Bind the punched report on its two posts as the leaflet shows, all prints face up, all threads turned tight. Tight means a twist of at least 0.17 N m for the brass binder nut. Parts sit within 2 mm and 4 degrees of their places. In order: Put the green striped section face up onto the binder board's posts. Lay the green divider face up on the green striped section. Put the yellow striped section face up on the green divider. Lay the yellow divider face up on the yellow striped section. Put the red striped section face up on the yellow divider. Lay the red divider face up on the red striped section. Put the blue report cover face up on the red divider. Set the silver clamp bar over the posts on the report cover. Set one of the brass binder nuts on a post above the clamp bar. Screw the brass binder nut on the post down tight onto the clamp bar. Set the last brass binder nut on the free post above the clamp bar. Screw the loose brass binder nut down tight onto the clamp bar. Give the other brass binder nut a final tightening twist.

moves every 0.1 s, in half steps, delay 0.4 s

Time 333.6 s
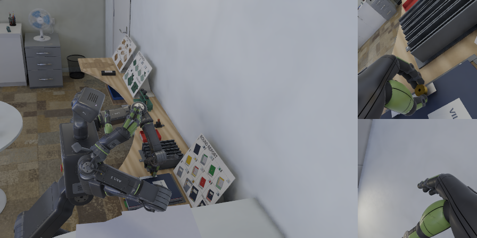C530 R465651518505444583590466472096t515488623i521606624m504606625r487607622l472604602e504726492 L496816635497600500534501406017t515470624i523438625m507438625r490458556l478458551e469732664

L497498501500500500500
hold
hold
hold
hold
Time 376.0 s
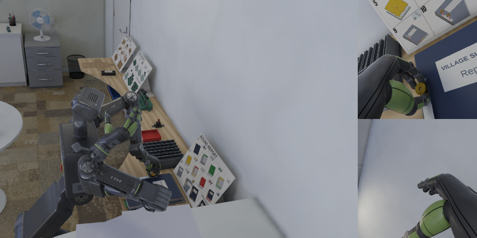C530 R465651518505444583590466472096t515488623i521606624m504606625r487607622l472604602e504726492 L496817635500600499414500449023t519471624i525431626m505436624r490457556l478458551e455726683

Lt499500500r500500502l500500502
Lm500501500r500500502
Li500501500r500500502
Lr500500502l501500501
hold
L497496501
L496484498
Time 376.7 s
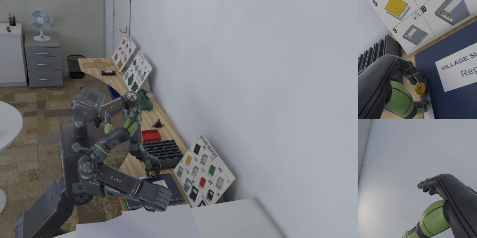C530 R465651518505444583590466472096t515488623i521606624m504606625r487607622l472604602e504726492 L496817635500600499414500449036t515479624i524427626m506428625r490460564l478460558e455725683

L494470493
L491470476500504500500
L489480456500510500500
L485490432500528500500
L479496414501546498500
L476498406500558500500
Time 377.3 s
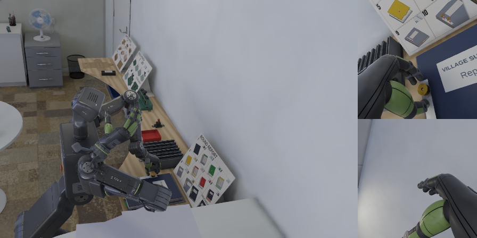C530 R465651518505444583590466472096t515488623i521606624m504606625r487607622l472604602e504726492 L495813634500600500414500449036t515479624i524428626m506428625r490460566l479460559e454723683

L477498404500562500500
L476498402500564500500
L474498401500564500500e522520470
L474498401500564500500e520548485
L477498400498562499500e521558483
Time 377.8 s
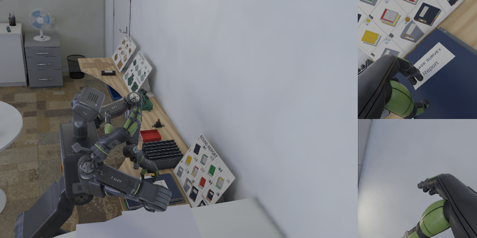C530 R465651518505444583590466472096t515488623i521606624m504606625r487607622l472604602e504726492 L491812612500600500401500485036t515479624i524428626m506428625r490460566l479460559e461722674

L477498400498560499500e524532460
L477500400500558500500e526506446
L478500407500552500500e524496443
L481502421500544500500
L485510445498528499500e514518465
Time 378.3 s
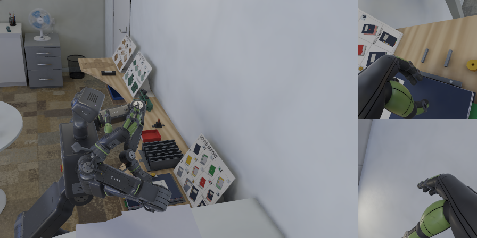C530 R465651518505444583590466472096t515488623i521606624m504606625r487607622l472604602e504726492 L484812584500600500410501544036t515479624i524428626m506428625r490460566l479460559e467730666

L491516467497514501500e509540484
L495510487e504534495
L498502499e502510496
Le500502500
hold
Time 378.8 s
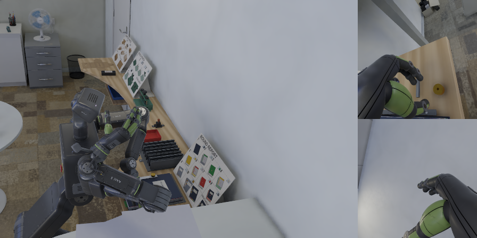C530 R465651518505444583590466472096t515488623i521606624m504606625r487607622l472604602e504726492 L480814563501600500435501576036t515479624i524428626m506428625r490460566l479460559e473731652

hold
hold
L497498501
L492506499
L483520494e503540493
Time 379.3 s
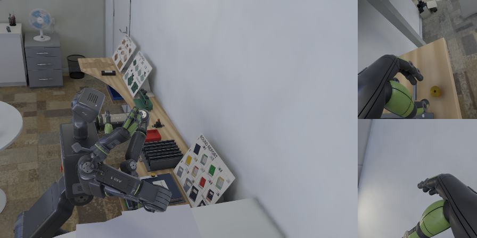C530 R465651518505444583590466472096t515488623i521606624m504606625r487607622l472604602e504726492 L480815562500600499435501576036t515479624i524428626m506428625r490460566l479460559e474736651

L480528491503500499500e503564499
L485530493e498570499
L490528498e497552503
L496522500e497530501
L497518501e498520499
hold
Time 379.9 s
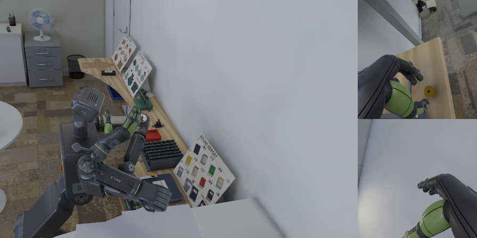C530 R465651518505444583590466472096t515488623i521606624m504606625r487607622l472604602e504726492 L477818560500600500435500576036t515479624i524428626m506428625r490460566l479460559e474743651

hold
hold
hold
L498500504
L499504502
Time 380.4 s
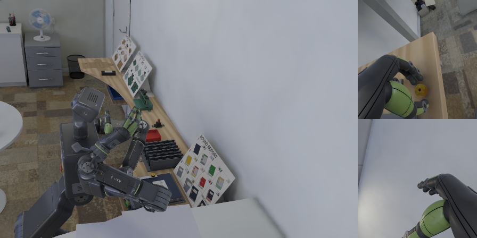C530 R465651518505444583590466472096t515488623i521606624m504606625r487607622l472604602e504726492 L476824560501600500435500576036t515479624i524428626m506428625r490460566l479460559e473752651

L497506501499502502500
L497504501
L499504502
L499506502
L497498501i500499500
hold
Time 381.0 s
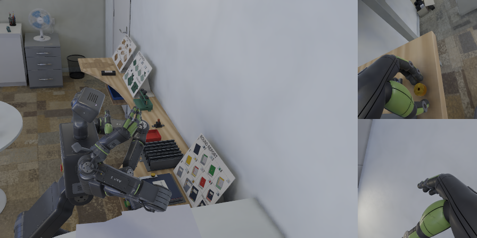C530 R465651518505444583590466472096t515488623i521606624m504606625r487607622l472604602e504726492 L476825560500600500436500577036t515479624i524428626m506428625r490460566l479460559e473752652

hold
hold
hold
hold
L499494502
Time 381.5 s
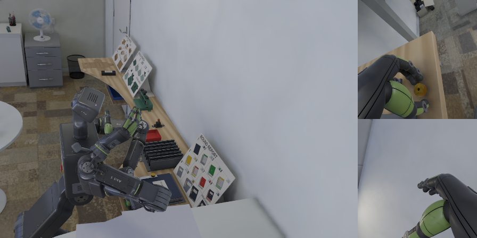C530 R465651518505444583590466472096t515488623i521606624m504606625r487607622l472604602e504726492 L476825560500600500436500577036t515479624i524428626m506428625r490460566l479460559e473752652

L497492501501498498500i500501500
L497494501t500495500i500503500m500502500
Lt501490498i499505499m500504499r500500497l500500498
Lt500498500i500502500m500501500r500500501l500501500
Lt500495499i500504499m500503499r500500499l500500499
Lt499499501i500504500m500504501r500500502l500500502
Lr500500501
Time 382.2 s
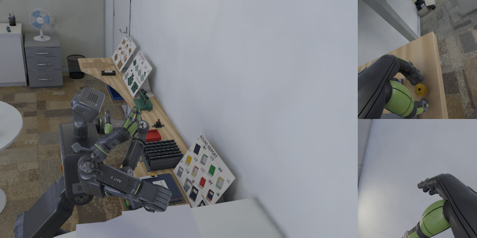C530 R465651518505444583590466472096t515488623i521606624m504606625r487607622l472604602e504726492 L476824560500600500435500576032t515476624i524430625m506429625r490460566l479460559e473752651

Lt500498501i500503501m500504501
Lt500497500i500504500m500505500
Lt500496500i500505500m500506500
Lt500501500i500500499m500506500
Lt500495499i500502499m500502499l501500499
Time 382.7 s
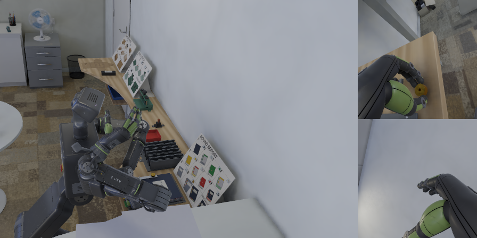C530 R465651518505444583590466472096t515488623i521606624m504606625r487607622l472604602e504726492 L476824560500600500435500576022t515472624i523435625m506434626r490460566l478461560e473752651

Lt501489497i499504499m500503498r500500497l501500498
Lt501487496i499505499l501500497
Lt501490497i499504499r500500497
Li499506499m500504498r500500497l501500497
Lt501490498r500500497
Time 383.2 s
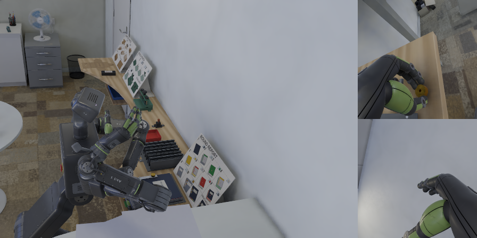C530 R465651518505444583590466472096t515488623i521606624m504606625r487607622l472604602e504726492 L476824560500600500435500576018t515471625i524437625m506438626r490460566l479461559e473752651

Li499506498r500500497l500500498
Lr500500497l500500498
L499496502t501489497m499505498l500500498
L498482504r500499497l500499498
L497462507t501488497l500499498
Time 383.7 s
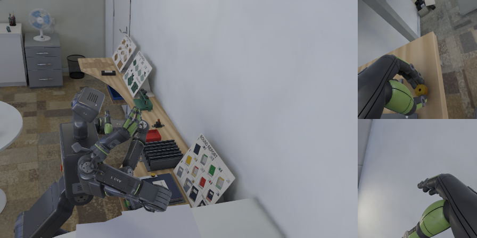C530 R465651518505444583590466472096t515488623i521606624m504606625r487607622l472604602e504726492 L476824560500600500435500576017t515470624i523437626m507438625r490460561l479461555e473752651

L498446514i499507498m500505498
L497438525500498500500r500499499l500499499
L496440538500484500500t501488496
L496448549500466500500r499499499l500499499
L496468549500452500500t501486496i499508498m500506498r499499499
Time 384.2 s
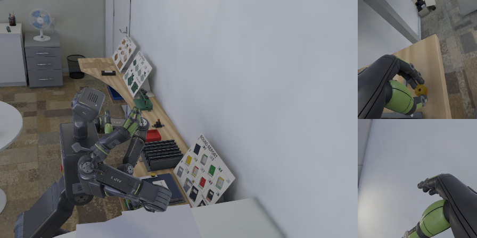C530 R465651518505444583590466472096t515488623i521606624m504606625r487607622l472604602e504726492 L476819561500600500435500576017t515470624i523437625m506438625r490459557l479460552e473749652

L497488545500442500500r499498499
L496498542500438500500t501487496
L497498540498438499500m500506497r500499500
L496498542500438500500
L496498544501438498500
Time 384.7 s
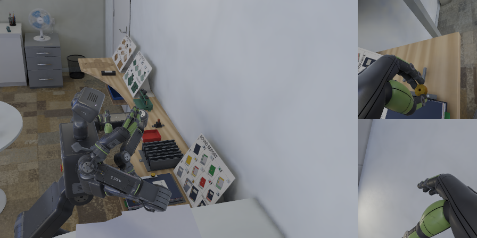C530 R465651518505444583590466472096t515488623i521606624m504606625r487607622l472604602e504726492 L476807572500600500416500555016t515469624i524437625m506438625r490458556l478458551e471741660

L496498542501438498500
L496498542500438500500e508492477
L498498543500438500500e510460472
L498498543503438499500e510446472
L497498545502438501500e505452478
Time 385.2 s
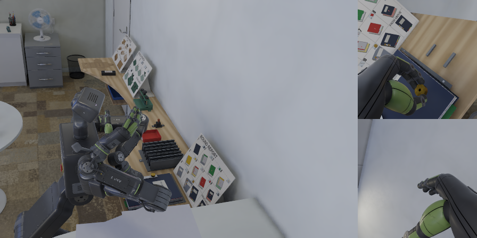C530 R465651518505444583590466472096t515488623i521606624m504606625r487607622l472604602e504726492 L476807584500600500400500499016t515469624i524437625m506438625r490457556l478458551e472746657

L496496549500440500500e500456489
L497498551500440500500e497452492
L499496552500438500500e494442493
L499496552500438500500e492456503
L496496553501438498500e493482516
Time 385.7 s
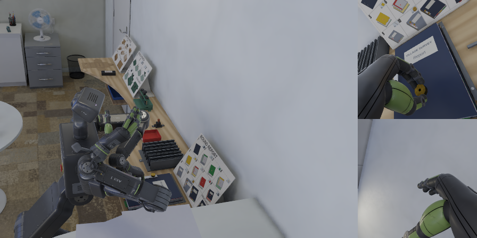C530 R465651518505444583590466472096t515488623i521606624m504606625r487607622l472604602e504726492 L476807596500600500418500443016t515469624i524437625m506438625r490457556l478458551e474737652

L496498553500438500500e491500529
L498496554500440500500e489484526
L498496554500440500500e486482531
L497496551498440499500e485498539
L497498547500444500500e485504537
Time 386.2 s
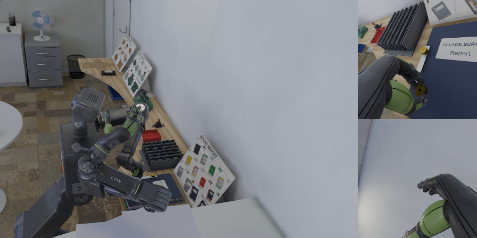C530 R465651518505444583590466472096t515488623i521606624m504606625r487607622l472604602e504726492 L475806610500600500464500407016t515469624i524437625m506438625r490457556l478458551e472727653

L496498542500450500500
L497498531500464500500
L497498521500478500500i499509497m500505498
L498498510500488500500
L498498504
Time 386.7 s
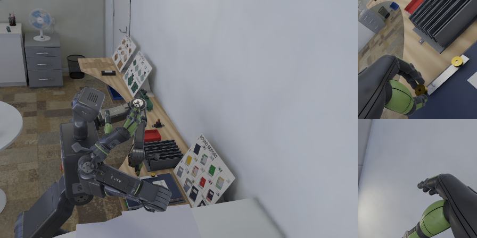C530 R465651518505444583590466472096t515488623i521606624m504606625r487607622l472604602e504726492 L475806624500600500519500402016t515469624i524437625m506438625r490457556l478458551e468725663

hold
hold
L502508501501502498500
L508516501
L511520500501500498500
